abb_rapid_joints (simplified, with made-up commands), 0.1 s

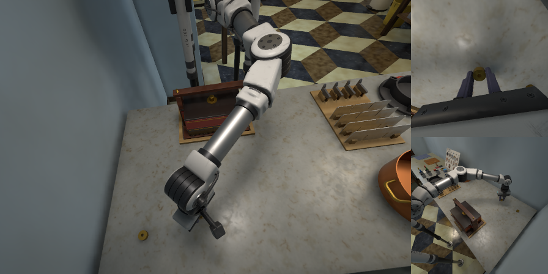R joints -16 91 104 63 82 78 -95, 869 -163 55, 1 -1 -100, 76 -65 1, 27. Torso joints 667. Base. Camera 990 -103 623, -56 -2 -83, 9 99 -9
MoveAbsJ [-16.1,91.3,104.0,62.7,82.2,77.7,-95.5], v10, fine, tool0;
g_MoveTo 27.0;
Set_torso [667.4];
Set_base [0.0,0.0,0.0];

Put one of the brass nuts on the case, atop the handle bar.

MoveAbsJ [-17.3,96.2,101.3,64.8,79.4,82.0,-96.5], v400, fine, tool0;
g_MoveTo 0.3;
